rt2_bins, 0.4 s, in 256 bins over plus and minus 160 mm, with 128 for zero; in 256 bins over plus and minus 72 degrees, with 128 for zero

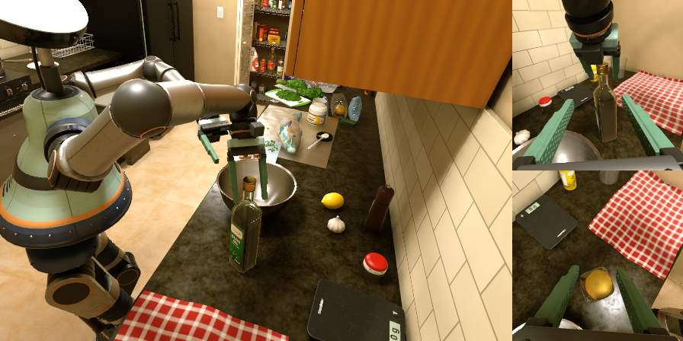R 386 -404 252, -11 -51 -85, -97 23 -1, 58. L 405 -256 277, -1 -97 -24, -100 1 0, 75. Camera 79 -895 715, 45 70 -56, 87 -49 8

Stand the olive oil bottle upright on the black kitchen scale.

0 132 124 115 96 134 167 60 139 192 144 128 128 128 4
